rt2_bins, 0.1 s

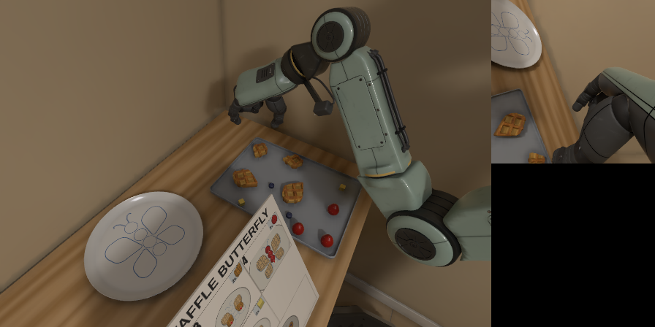R 647 111 230, 27 -21 -94, 62 79 0, 46, tips 20 11 149, 19 101 150, 8 52 89, -13 48 80. Base. Camera 266 387 593, 56 -37 -74, -53 -85 2

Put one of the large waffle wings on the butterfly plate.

0 128 128 128 128 128 128 151 128 128 128 128 128 128 128 128 128 128 128 128 139 128 127
